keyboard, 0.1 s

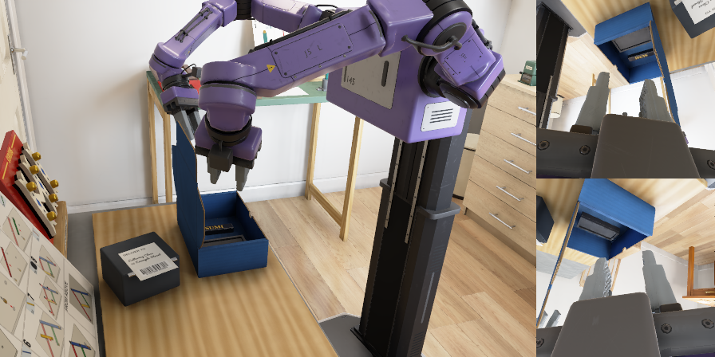R -158 477 1204, 38 77 -51, 52 29 81, 37. L -46 389 800, -1 88 48, -96 -14 23, 36. Camera 677, 2 44 90, 100 -5 0

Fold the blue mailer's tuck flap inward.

R> a5 r7 s6 k3 e3 l5 L> a7 f10 w3 i3 q5 l1 x2
